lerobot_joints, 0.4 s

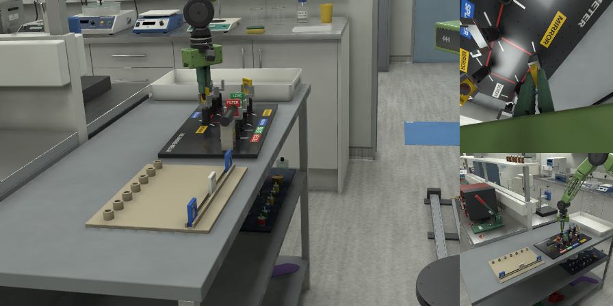R joints 17 55 98 -1 27 -124, 864 -253 104, 0 -1 -100, 95 30 0, 7. Torso joints 849. Base. Camera 1320 1566 546, -26 -91 -32, -95 29 -6
{"j1.pos": 17.3, "j2.pos": 54.5, "j3.pos": 98.0, "j4.pos": -0.9, "j5.pos": 27.5, "j6.pos": -124.2, "grip.pos": 6, "t1.pos": 849.4, "forward.pos": 0.0, "left.pos": 0.0, "turn_left.pos": 0.0}

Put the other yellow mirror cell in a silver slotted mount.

{"j1.pos": 17.5, "j2.pos": 54.5, "j3.pos": 98.0, "j4.pos": -0.3, "j5.pos": 27.4, "j6.pos": -124.7, "grip.pos": 20, "t1.pos": 849.4, "forward.pos": 0.0, "left.pos": 0.0, "turn_left.pos": 0.0}
